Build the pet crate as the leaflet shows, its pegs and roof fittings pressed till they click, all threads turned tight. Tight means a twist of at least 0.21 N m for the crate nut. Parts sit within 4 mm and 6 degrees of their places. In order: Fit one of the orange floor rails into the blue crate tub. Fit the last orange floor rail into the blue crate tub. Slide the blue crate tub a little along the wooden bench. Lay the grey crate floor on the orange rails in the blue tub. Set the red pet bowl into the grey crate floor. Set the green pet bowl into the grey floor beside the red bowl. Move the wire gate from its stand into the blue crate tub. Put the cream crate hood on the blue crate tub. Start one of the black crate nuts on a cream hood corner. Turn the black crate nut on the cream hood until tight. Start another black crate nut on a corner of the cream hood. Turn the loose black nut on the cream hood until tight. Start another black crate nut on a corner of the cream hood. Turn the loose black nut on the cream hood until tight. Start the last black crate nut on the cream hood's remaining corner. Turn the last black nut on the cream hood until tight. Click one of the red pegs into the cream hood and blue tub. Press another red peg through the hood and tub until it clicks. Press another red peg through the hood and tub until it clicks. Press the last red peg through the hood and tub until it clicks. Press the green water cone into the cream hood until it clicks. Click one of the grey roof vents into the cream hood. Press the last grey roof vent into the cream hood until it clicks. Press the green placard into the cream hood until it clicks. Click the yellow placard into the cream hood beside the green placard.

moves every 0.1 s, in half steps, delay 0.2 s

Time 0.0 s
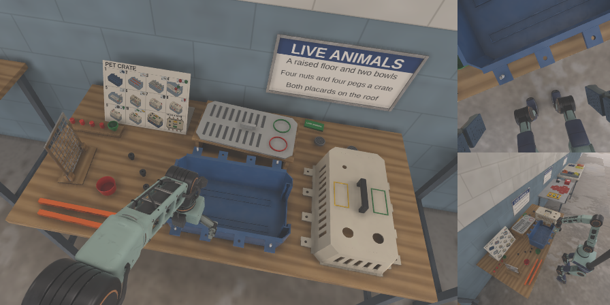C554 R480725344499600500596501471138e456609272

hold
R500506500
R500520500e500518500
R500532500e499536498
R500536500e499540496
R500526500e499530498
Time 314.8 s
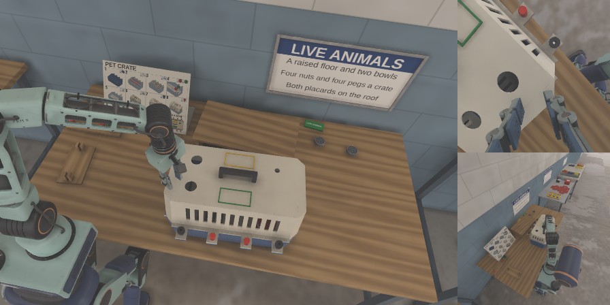C554 R463710384503600503443504418033e380615355

R433514584502476500500
R431516584502476500500
R430520583502474500500
R432520580502476500500
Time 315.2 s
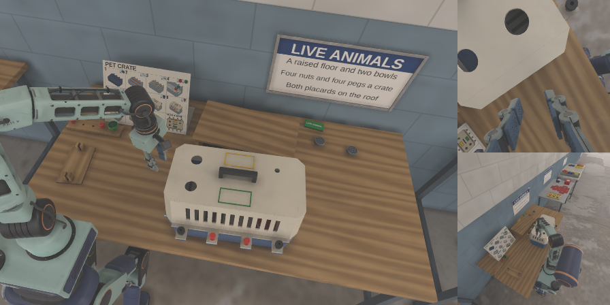C554 R448713402504600504459505409036e378614352

R430522583502476500500
R430522581502476498500
R427522577502476498500
R425524575502476498500
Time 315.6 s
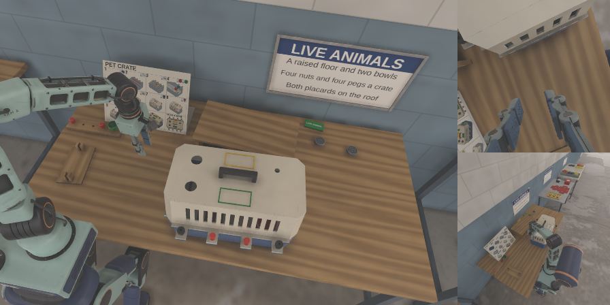C554 R433718420504600505477505403036e375615357

R426526573502476498500
R424528571502476500500
R420528570502476500500
R417530567502476498500e467516541
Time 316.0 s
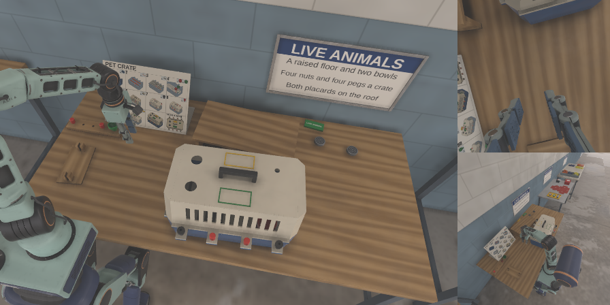C554 R416724437505600506495506400036e370617366

R418530562502476498500e465518539
R416532561502474498500
R417532558502476498500
R414532559502476498500
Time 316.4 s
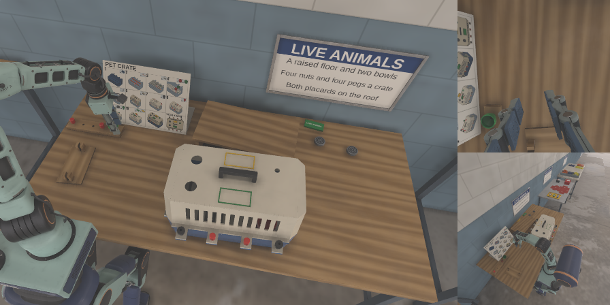C554 R398730451506600507514506401036e362621375

R413534557502476498500
R413536555502476498500
R415534555502476498500
R413534555500476498500
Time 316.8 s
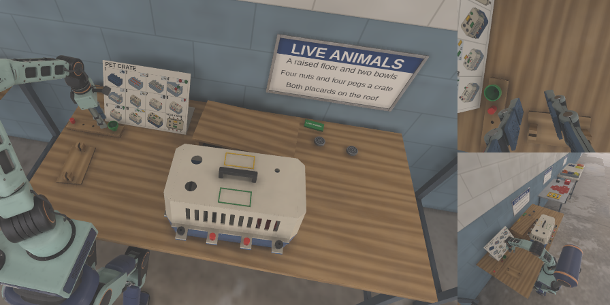C554 R379738464507599508532505406036e355627384

R415534555500476498500
R415536555502476498500
R415534555502476498500
R411534558502476498500
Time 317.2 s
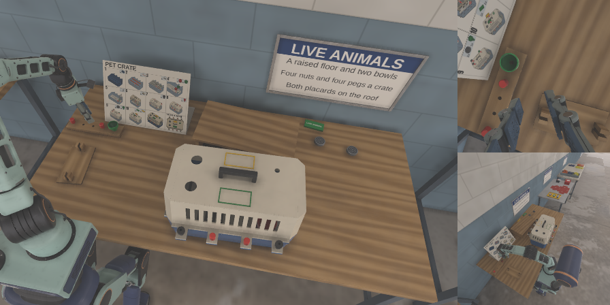C554 R360746476508599509549504413036e347636394

R413534557502476498500
R415534555502476498500
R417534555502476498500
R426532551502478498500
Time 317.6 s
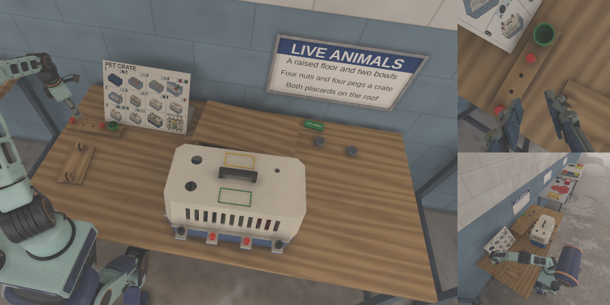C554 R341753489509599510565502424036e339648403

R435528543500482498500
R453518531500488498500
R471510520502492500500
R487504509
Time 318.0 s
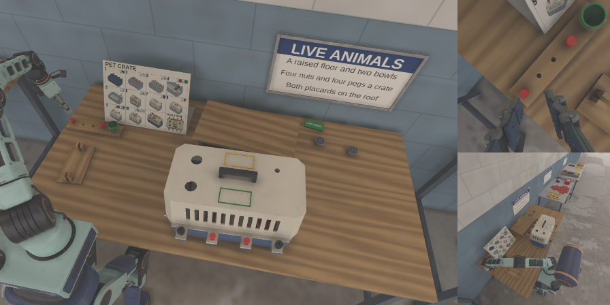C554 R325760499509599510575500434036e334662411

hold
hold
hold
R500520502
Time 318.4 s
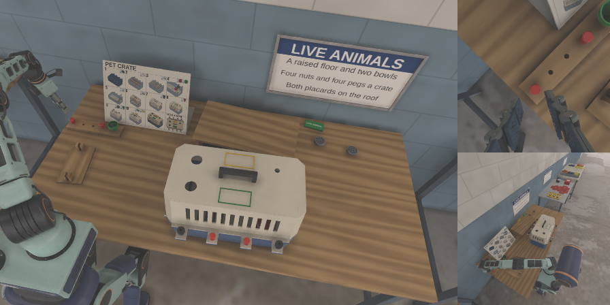C554 R322761501509599512577500436036e333663411

R502542502
R502562502498498502500
R502570502e495536517
R505566503e491538516
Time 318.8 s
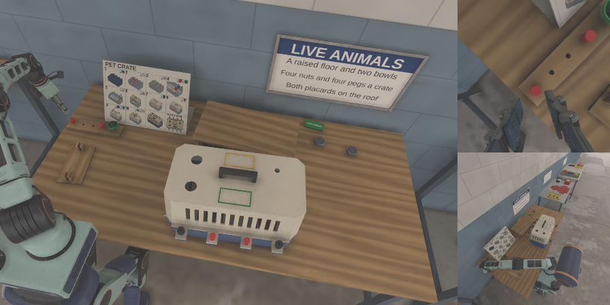C554 R322767501509599511577500436036e333667413

R503558504
R503540506
R503528504
R500514502
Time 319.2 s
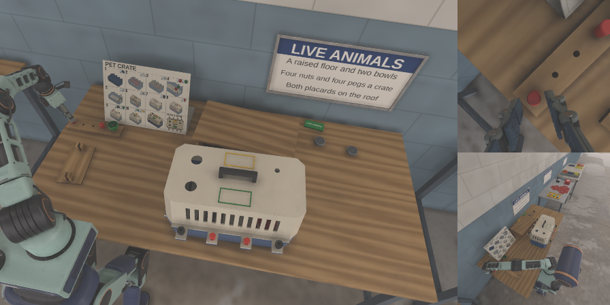C554 R323781501508599511577500437036e332674416

hold
hold
hold
R500498500500500500473
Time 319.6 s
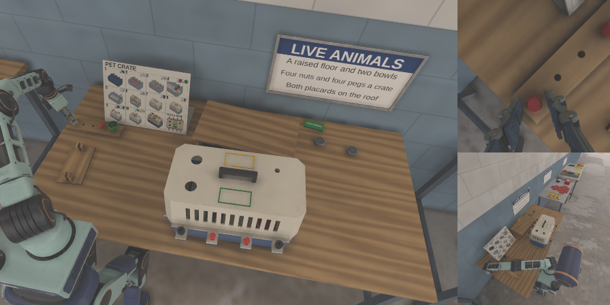C554 R323783502508599511577501437036e332675416

hold
R500500500
hold
hold
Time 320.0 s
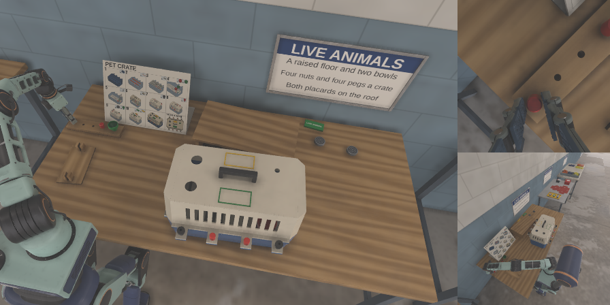C554 R323783502508599511577501437021e332675416

hold
hold
hold
R500478500
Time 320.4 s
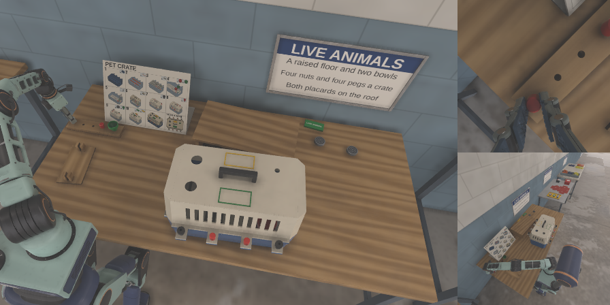C554 R323783502508599511577501437020e332675416

R504454499
R519438494
R541438490
R570446483498498500500
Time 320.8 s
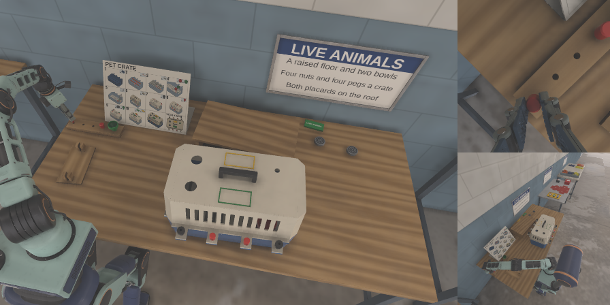C554 R325775501508599511577501437020e333669414

R589456477498496500500
R601466475498496500500
R603472474500496500500
R603478472500496498500
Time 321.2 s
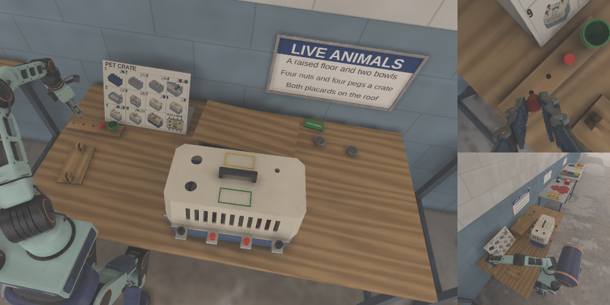C554 R343765497507599511579502439020e342655411

R603478472498494498500
R603478474498494500500
R605478474500496500500
R603480474500496498500
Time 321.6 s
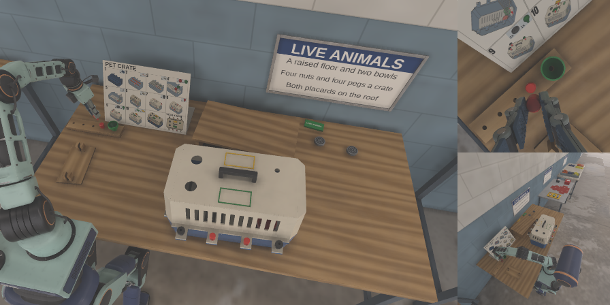C554 R366760491506599512581502442020e354646407

R603480472498494498500
R605480472498494500500
R605480472500496500500
R605482472500496498500
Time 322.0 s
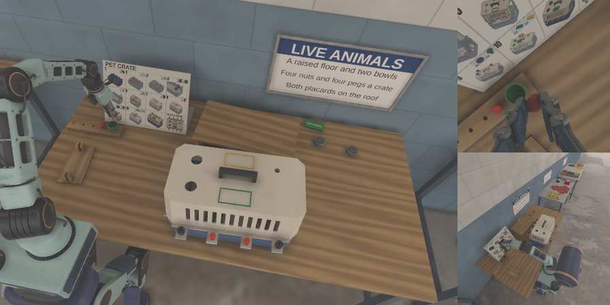C554 R389755485506599512584501445020e366640404

R605482472500494498500
R605482472
R605480472500496500500e545494489
R603482472500494500500e543498492
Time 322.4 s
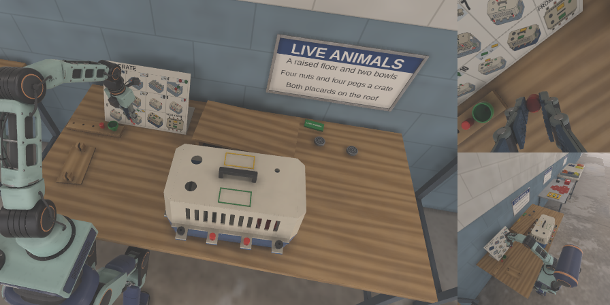C554 R413751479506599512586501448020e377637401

R604482470500494498500
R604484468500496498500
R604484468500496500500
R604486468500496500500
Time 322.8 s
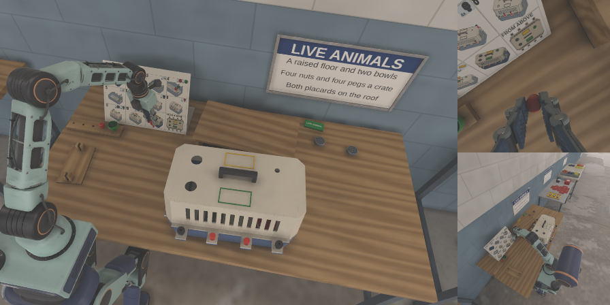C554 R435747472506599513588501452020e388637399

R603486466500494500500
R603486464500494498500
R603486462500496498500
R598490461500496500500
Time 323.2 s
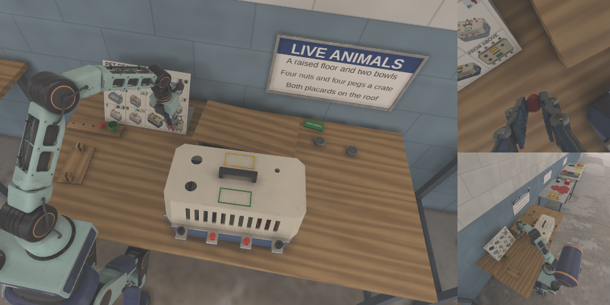C554 R459744465505599513590501456020e400639397

R600490460500496500500
R600494457
R599496453502498498500
R598498447
